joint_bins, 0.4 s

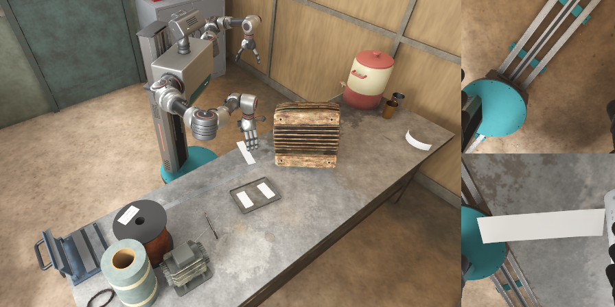R joints 100 36 -108 131 89 -76 142, 458 -132 100, 0 0 -100, 67 -74 0, 126, tips 0 -75 145, 23 73 147, 0 73 147, -23 73 147. L joints 100 117 -83 130 -83 105 16, 231 502 203, 0 0 -100, 100 5 0, 126, tips 0 74 145, 23 -73 147, 0 -73 147, -23 -73 147. Torso joints 530. Base. Camera 842 -1308 1198, -27 66 -70, 93 38 0

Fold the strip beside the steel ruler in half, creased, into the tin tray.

105 127 114 124 95 137 133 255 128 128 128 128 128 128 128 128 128 128 128 128 128 128 128 128 128 128 128 255 128 128 128 128 128 128 128 128 128 128 128 128 128 128 128 128
